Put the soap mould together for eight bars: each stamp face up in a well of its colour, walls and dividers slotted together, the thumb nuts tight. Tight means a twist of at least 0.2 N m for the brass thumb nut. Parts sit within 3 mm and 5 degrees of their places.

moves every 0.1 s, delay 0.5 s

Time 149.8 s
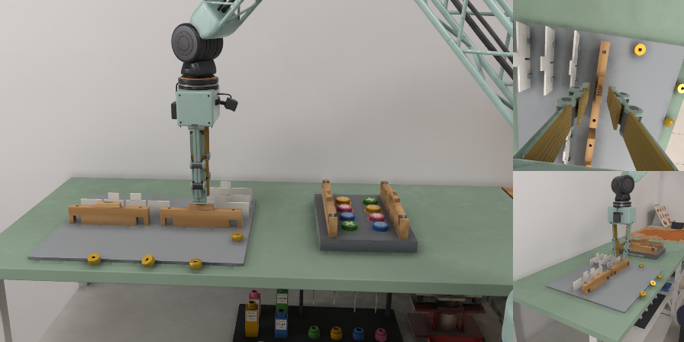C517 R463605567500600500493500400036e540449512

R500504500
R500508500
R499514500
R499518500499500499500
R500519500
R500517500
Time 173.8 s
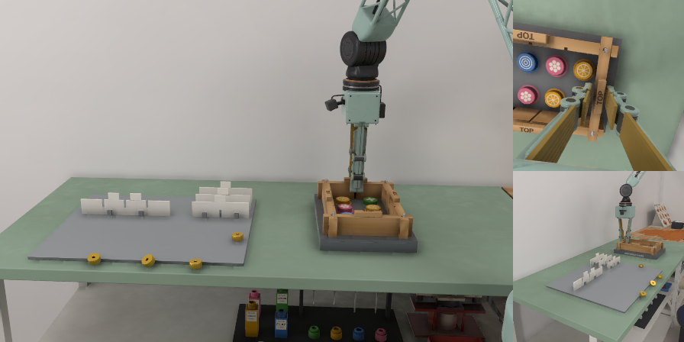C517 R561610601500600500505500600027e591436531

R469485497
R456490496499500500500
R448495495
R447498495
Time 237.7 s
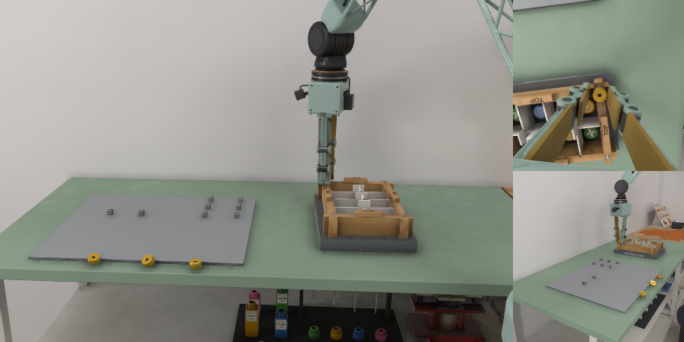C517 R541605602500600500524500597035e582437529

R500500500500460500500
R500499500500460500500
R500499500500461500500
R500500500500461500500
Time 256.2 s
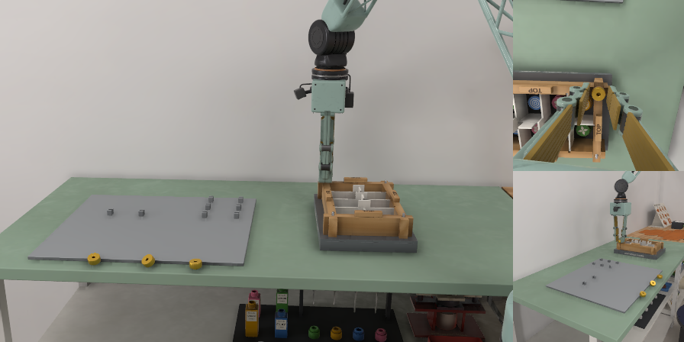C517 R541604602500600500509500600035e582437528

R500500500500460500500
R500500500500460500500
R500500500500461499500
R500500500500461499500
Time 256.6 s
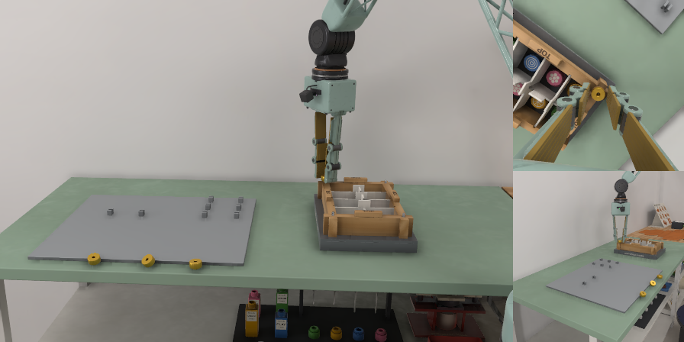C517 R541604602500600500450500586035e583437528

R500500500500461500500
R500500500500461500500
R500500500500461500500
R500500500500461500500
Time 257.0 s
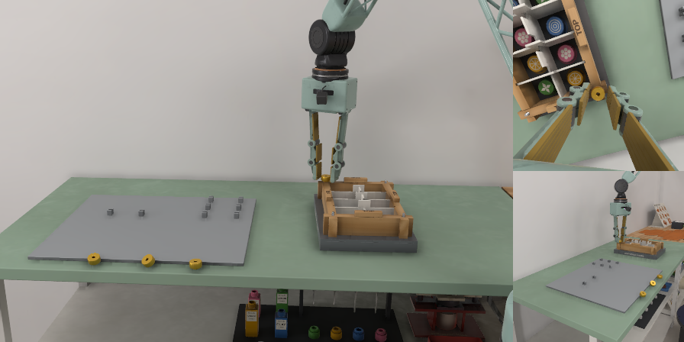C517 R541604602500600500409500542035e583437528

R501500500500460500500
R500500500500460500500
R500500500500461500500
R500500500500461500500
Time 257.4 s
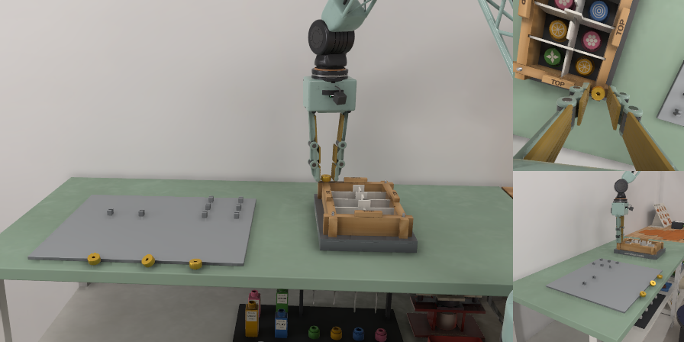C517 R541604602500600500401500483035e582437528

R500500500500461500500
R500500500500461500500
R500500500500460500500
R500500500500460500500
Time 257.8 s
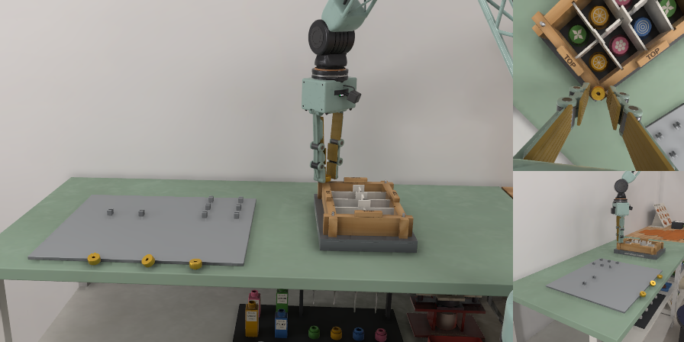C517 R541604602500600500429500429035e583437528

R500500500500461500500
R500500500500461500500
R500500500500461500500
R500500500500461500500
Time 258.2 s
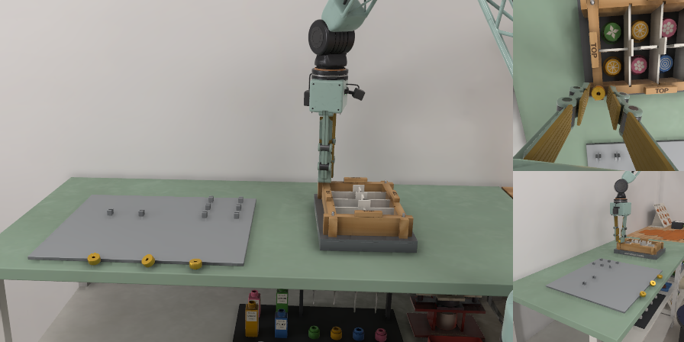C517 R541604602500600500482500402035e583437528

R500500500500461500500
R500500500500460500500
R500500500500460500500
R500500500500461500500
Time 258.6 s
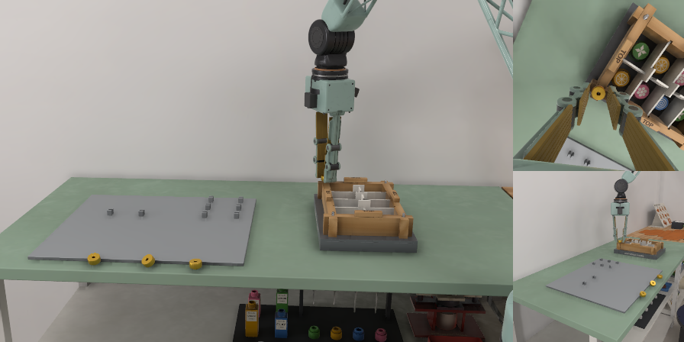C517 R541604602500600500542500409035e583437528

R500500500500461500500
R500500500500461500500
R500500500500466500500
R500500500500481500500
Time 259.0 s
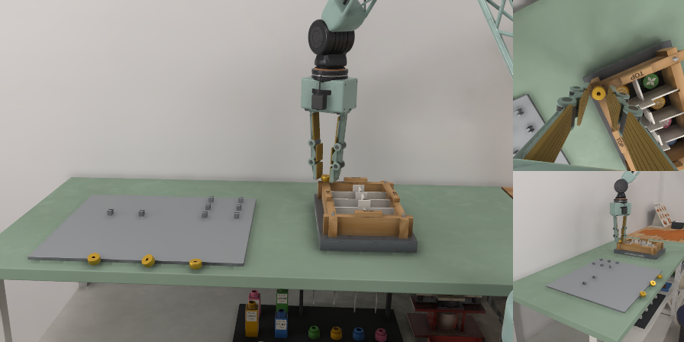C517 R541604602500600500586500450035e582437528

hold
R500500500500500500500
R500500500500500500465
hold
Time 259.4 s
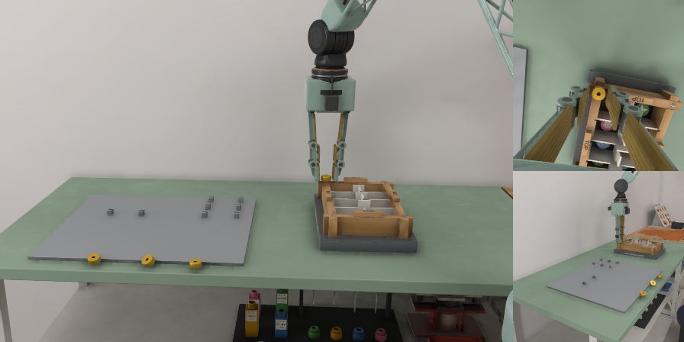C517 R541604602500600500600500508035e582437528

hold
hold
hold
hold
hold
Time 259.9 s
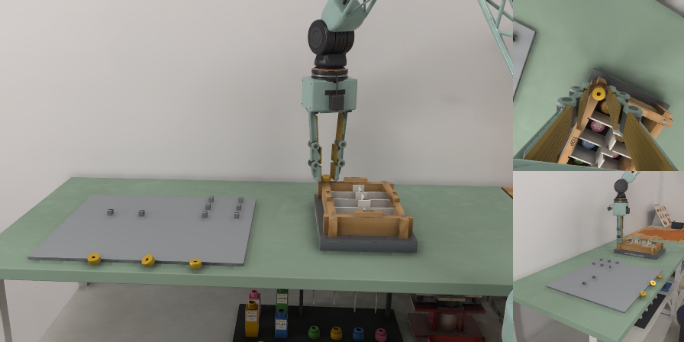C517 R541604602500600500597500525035e582437528

hold
R499500500500517500500
R499500500500534500500
R499500500500540500500
R499500500500540500500
R499500500500540500500
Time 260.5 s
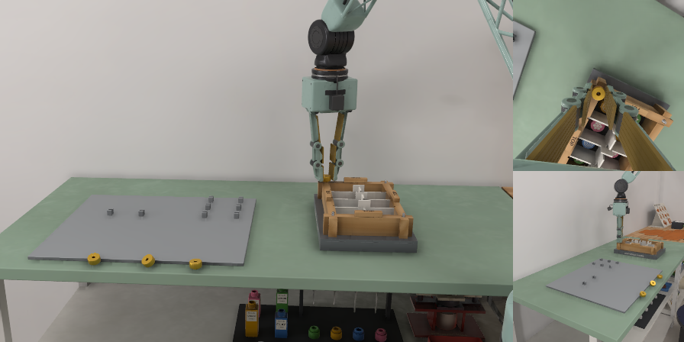C517 R541604602500600500597500525024e582437528

R499500500500540500500
R499500500500540500500
R499500500500540500500
R499500499500540500500
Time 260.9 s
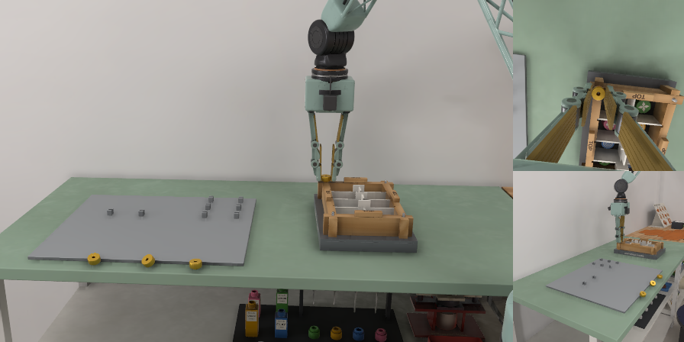C517 R541604602500600500599500485024e582437528

R499500499500540500500
R499500500500540501500
R499500500500540501500
R499500500500540500500
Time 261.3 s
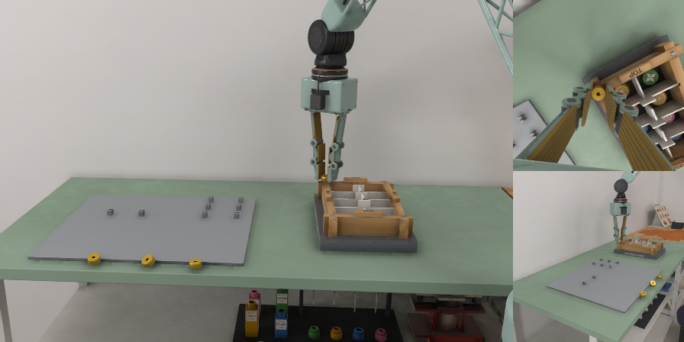C517 R541604602500600500572500431024e582437528

R499500499500540500500
R499500499500540500500
R499500499500540501500
R499500500500540500500
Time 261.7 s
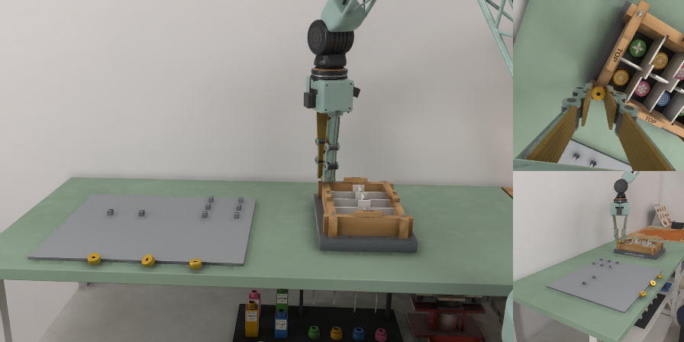C517 R541604602500600500520500402024e582437528

R500500500500541500500
R499501499500540501500
R499501499500540501500
R499501499500540500500
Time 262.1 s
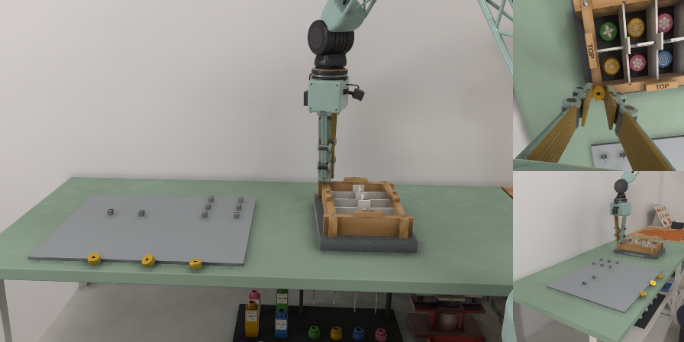C517 R541604602500600500461500408024e582437528

R499501500499540500500
R499501500500540501500
R499501500500540501500
R499501499500540500500
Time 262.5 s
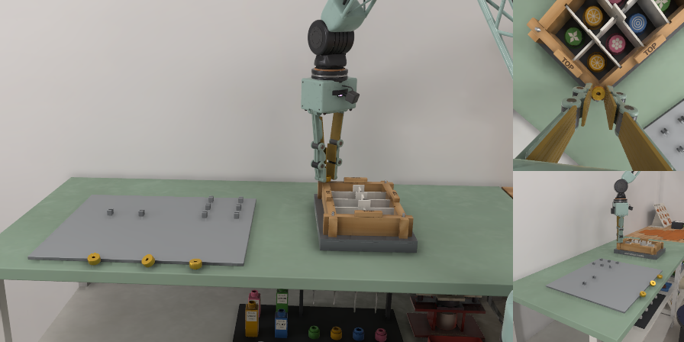C517 R541604602500600500415500448024e582437528

R499501499500540500500
R499500499500540501500
R499501500500540501500
R499501500499540501500
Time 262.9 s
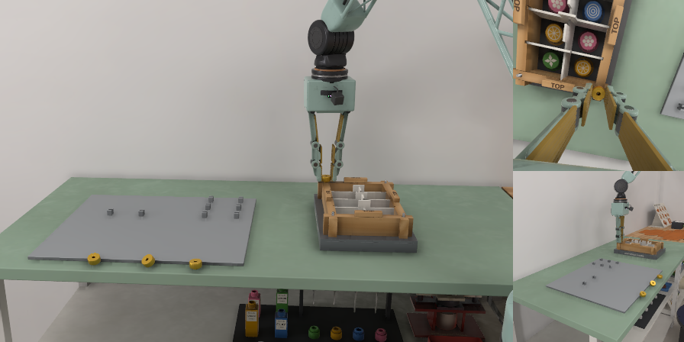C517 R541604602500600500400500506024e582437528

R499501500500540501500
R499501500500540501500
R499501499500540500500
R499501500500540500500
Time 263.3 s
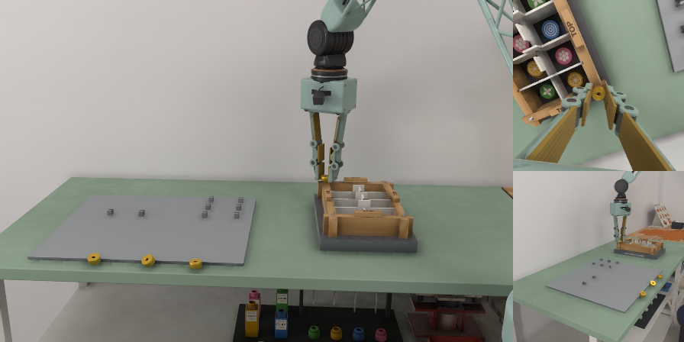C517 R541604602501600501422500562024e582437528

R499501500500539500500
R499501500500540501500
R499501499500540501500
R499501500500540501500
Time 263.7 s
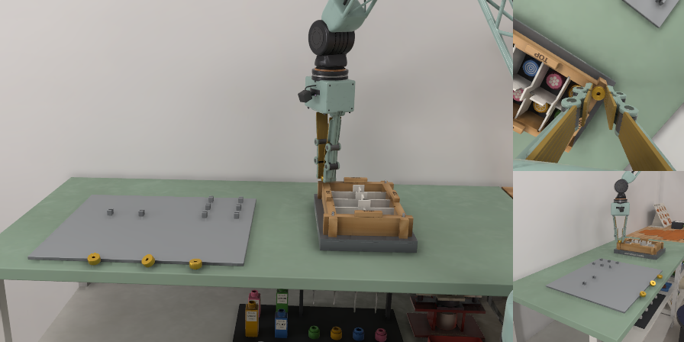C517 R541604602500600500471500596024e582437528

R499501500500535500510
R499501500500520500500
hold
hold
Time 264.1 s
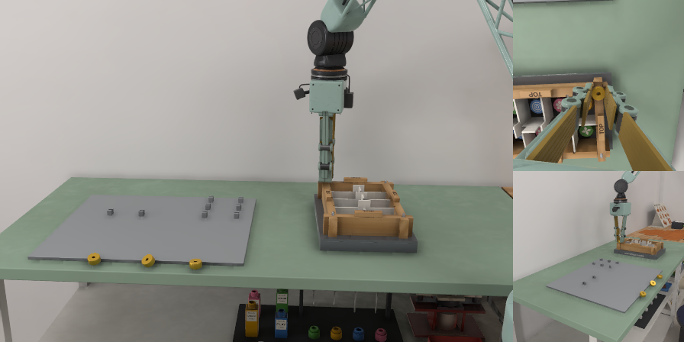C517 R541604602501600500531500595024e582437529

hold
hold
hold
hold
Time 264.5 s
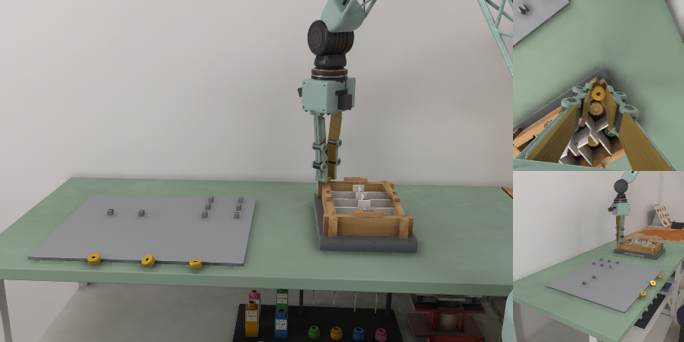C517 R541604602501600500571500570025e582437528

R500499500500483500500
R500499500500466500500
R500500500500460500500
R500501500500460500500
R500500499500460500500
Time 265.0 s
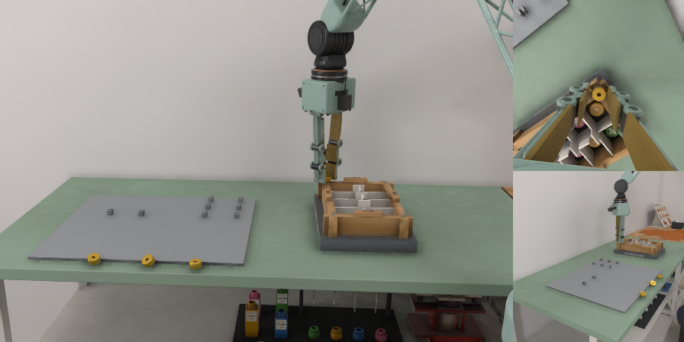C517 R541604602500600500572500570035e582437529

R500500500500460500500
R500500500500461500500
R500500500500461500500
R500499500500460500500
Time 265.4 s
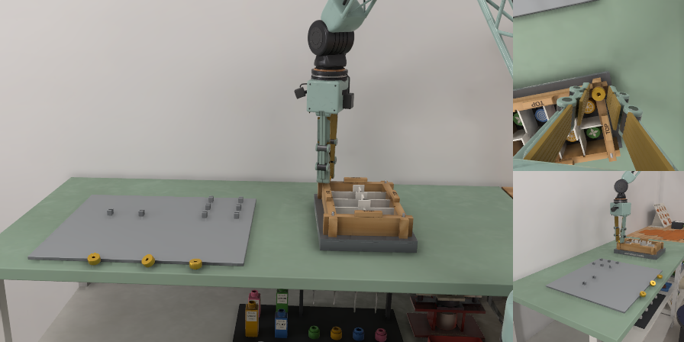C517 R541604602500600500531500595035e582437528

R500500500500460500500
R500501500500461500500
R501500500500461500500
R501500500500460500500
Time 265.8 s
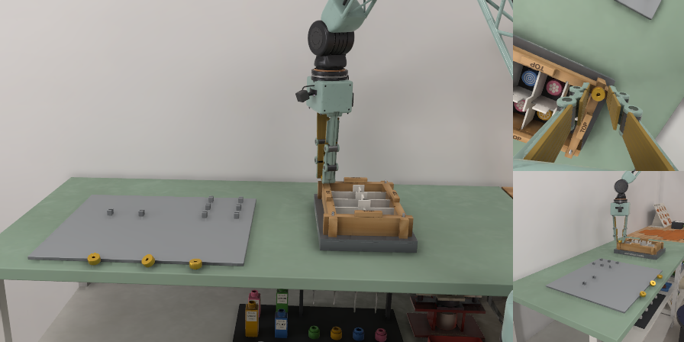C517 R541604602500600500470500595035e582437528

R500500500500460500500
R499500500500461500500
R500500500500461499500
R500500500500460499500
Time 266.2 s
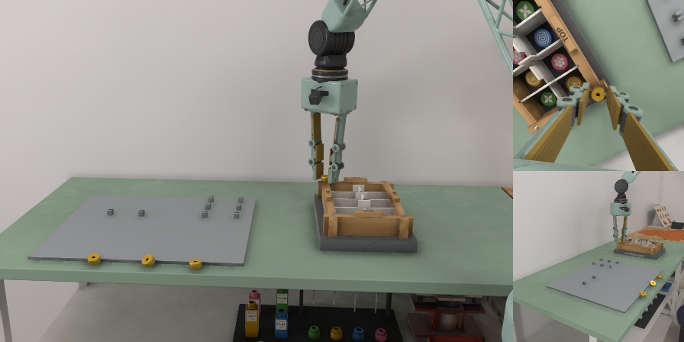C517 R541604602500600500421500561035e582437528

R500500500500460500500
R500500500500461500500
R500499500500461500500
R500500500500460500500
